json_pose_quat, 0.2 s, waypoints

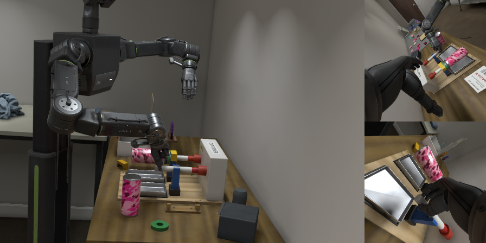R 425 -168 111, 28 10 -96, -35 94 0, 14, tips 14 27 104, 19 53 105, 5 53 105, -8 36 47, -18 35 43. L 418 138 332, -3 0 -100, -34 94 1, 81, tips 12 21 98, 18 -99 98, 3 -100 100, -11 -100 96, -23 -96 80. Base. Camera 846 -1642 624, -23 95 -22, 96 25 9
{"right": {"position": [0.425, -0.168, 0.111], "rotation": [0.147, -0.178, 0.973, 0.026], "gripper": 0.014, "thumb": [0.014, 0.027, 0.104], "index": [0.019, 0.053, 0.105], "middle": [0.005, 0.053, 0.105], "ring": [-0.008, 0.036, 0.047], "little": [-0.018, 0.035, 0.043]}, "left": {"position": [0.418, 0.138, 0.332], "rotation": [0.017, 0.173, -0.985, -0.002], "gripper": 0.081, "thumb": [0.012, 0.021, 0.098], "index": [0.018, -0.099, 0.098], "middle": [0.003, -0.100, 0.100], "ring": [-0.011, -0.100, 0.096], "little": [-0.023, -0.096, 0.080]}, "base": [0.000, 0.000, 0.000]}

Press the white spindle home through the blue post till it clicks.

{"right": {"position": [0.441, -0.164, 0.111], "rotation": [0.153, -0.173, 0.973, 0.026], "gripper": 0.000, "thumb": [0.019, 0.068, 0.078], "index": [0.017, 0.031, 0.095], "middle": [0.004, 0.031, 0.094]}, "left": {"position": [0.420, 0.139, 0.331], "rotation": [0.018, 0.173, -0.985, -0.001], "little": [-0.024, -0.097, 0.079]}}
